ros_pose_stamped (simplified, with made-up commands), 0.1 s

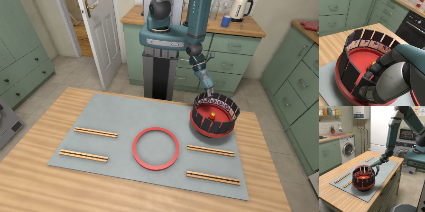R 367 311 958, -10 30 -95, 95 32 0, 15, tips 16 31 124, 21 62 125, 4 61 125. Base. Camera 1002 129 1479, -69 -7 -72, -15 99 5
pose: {position: {x: 0.3670, y: 0.3112, z: 0.9583}, orientation: {x: -0.575, y: -0.802, z: -0.094, w: 0.130}}
gripper: {position: 0.0153}
thumb: {thumb_x: 0.0155, thumb_y: 0.0314, thumb_z: 0.1244}
index: {index_x: 0.0215, index_y: 0.0621, index_z: 0.1255}
middle: {middle_x: 0.0043, middle_y: 0.0614, middle_z: 0.1250}
base: {forward: 0.0000, left: 0.0000, turn_left: 0.000}

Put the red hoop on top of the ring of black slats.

pose: {position: {x: 0.3671, y: 0.3113, z: 0.9627}, orientation: {x: -0.575, y: -0.802, z: -0.094, w: 0.129}}
gripper: {position: 0.0157}
thumb: {thumb_x: 0.0155, thumb_y: 0.0316, thumb_z: 0.1243}
index: {index_x: 0.0214, index_y: 0.0619, index_z: 0.1255}
middle: {middle_x: 0.0044, middle_y: 0.0611, middle_z: 0.1250}
base: {forward: 0.0002, left: 0.0001, turn_left: 0.000}
